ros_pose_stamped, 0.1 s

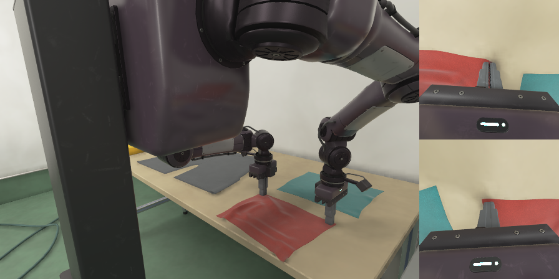R 511 -102 13, 0 0 -100, -100 0 0, 0. L 524 161 13, 0 0 -100, 100 0 0, 2. Base. Camera -191 -405 455, 61 75 -24, 77 -64 -5
right_pose: {position: {x: 0.5115, y: -0.1025, z: 0.0133}, orientation: {x: -0.706, y: 0.708, z: 0.001, w: 0.000}}
right_gripper: {position: 0.0000}
left_pose: {position: {x: 0.5240, y: 0.1613, z: 0.0133}, orientation: {x: -0.707, y: -0.707, z: 0.000, w: 0.002}}
left_gripper: {position: 0.0020}
base: {forward: 0.0000, left: 0.0000, turn_left: 0.000}

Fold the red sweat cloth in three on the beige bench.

right_pose: {position: {x: 0.5115, y: -0.1034, z: 0.0145}, orientation: {x: -0.706, y: 0.708, z: 0.000, w: -0.001}}
right_gripper: {position: 0.0026}
left_pose: {position: {x: 0.5235, y: 0.1618, z: 0.0095}, orientation: {x: -0.707, y: -0.707, z: 0.000, w: 0.003}}
left_gripper: {position: 0.0043}
base: {forward: 0.0000, left: -0.0001, turn_left: 0.000}
